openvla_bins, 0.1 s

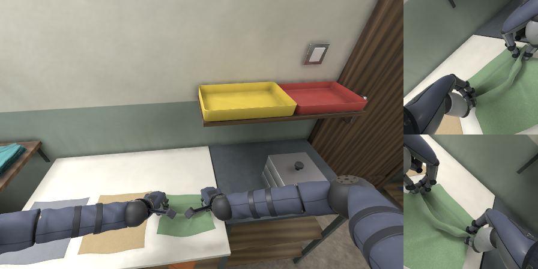R 18 297 737, -4 74 67, -25 -65 71, 0, tips 14 36 125, 24 49 125, 7 51 126, -10 41 57, -21 41 52. L -157 308 721, 7 76 65, -10 65 -75, 0, tips 18 -45 122, 25 -57 125, 5 -53 123, -10 -43 56, -22 -42 51. Base. Head 0 40. Camera 720, 0 -77 -64

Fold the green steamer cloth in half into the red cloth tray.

128 125 125 128 128 128 0 128 128 128 128 128 128 128 128 128 128 129 127 128 129 127 128 124 125 128 128 128 0 128 128 128 128 128 128 128 128 128 128 128 128 128 128 128 128 128 128 128 128
